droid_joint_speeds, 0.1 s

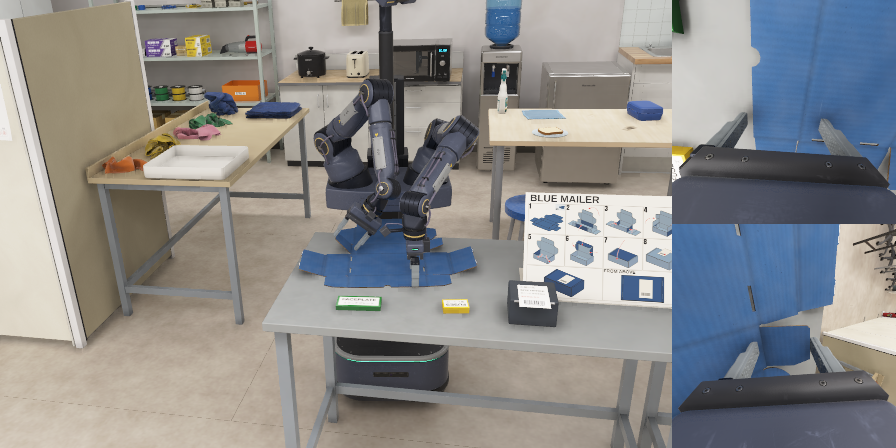R joints -47 66 -28 102 -31 51 55, 410 -139 41, 0 -62 -79, 0 -79 62, 74. L joints -2 73 20 56 -44 63 -57, 620 74 21, 1 0 -100, -100 -1 -1, 104. Torso joints 538. Base. Camera 2330 1 912, -92 -8 -39, -7 100 -5

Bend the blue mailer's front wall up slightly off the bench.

[-0.02, -0.11, -0.02, 0.07, -0.02, 0.03, -0.03, 0.18, 0.02, 0.08, -0.01, -0.03, -0.03, -0.05, 0.00, 0.09, 0.006, 0.000, 0.000, 0.00]
